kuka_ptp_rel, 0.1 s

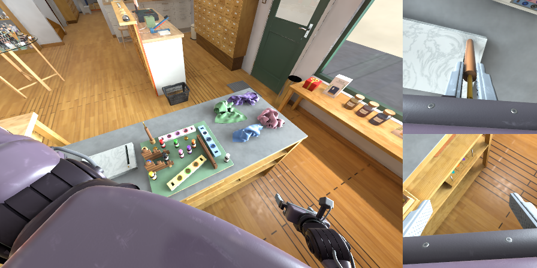R joints -45 19 8 136 -14 -49 29, 370 -259 193, 64 0 -77, 1 -100 0, 110. L joints -11 113 -84 82 7 30 -27, 78 713 176, 0 0 -100, -84 54 0, 17. Torso joints 887. Base. Camera 120 34 790, 56 25 -79, 41 -91 0

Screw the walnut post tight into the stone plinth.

R: PTP_REL {A1 0.05, A2 0.01, A3 -0.06, A4 -0.01, A5 0.06, A6 -0.06, A7 -0.05}
L: PTP_REL {A1 -2.99, A2 0.13, A3 1.20, A4 -0.03, A5 2.11, A6 -0.27, A7 -9.58}
L: GRIP(0.5)
